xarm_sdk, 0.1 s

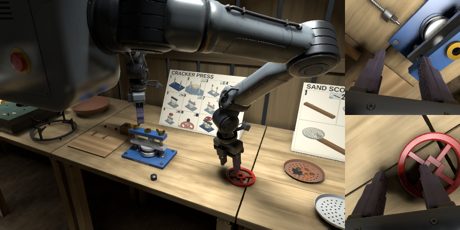R 405 -346 38, 23 -10 -97, -40 -92 0, 50. L 433 55 146, 0 0 -100, -84 -54 0, 50. Base. Camera -368 -486 595, 82 40 -42, 43 -90 -2
right.set_servo_cartesian([405.1, -345.9, 37.8, 180.0, -14.4, -23.4])
right.set_gripper_position(451)
left.set_servo_cartesian([433.5, 55.0, 145.6, 179.8, 0.1, -57.3])
left.set_gripper_position(455)
base.move(0.0, 0.0, 0.0)

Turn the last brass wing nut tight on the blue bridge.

right.set_servo_cartesian([404.8, -345.8, 37.7, 180.0, -14.4, -23.4])
left.set_servo_cartesian([420.5, 41.0, 145.6, 179.8, 0.1, -53.3])
left.set_gripper_position(457)
base.move(0.0, 0.1, 0.0)
